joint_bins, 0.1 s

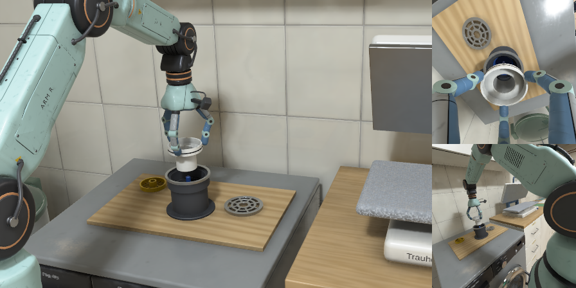R joints 2 37 74 0 64 -129, 593 -24 191, -1 0 -100, -59 81 1, 78, tips 0 -47 146, 41 23 146, -40 23 146. Torso joints 313. Base. Camera -528 -621 681, 85 39 -37, 39 -92 -7

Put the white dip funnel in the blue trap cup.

128 128 128 128 127 128 113 128 128 128 128 127 128 128 128 128 128 128 128 128
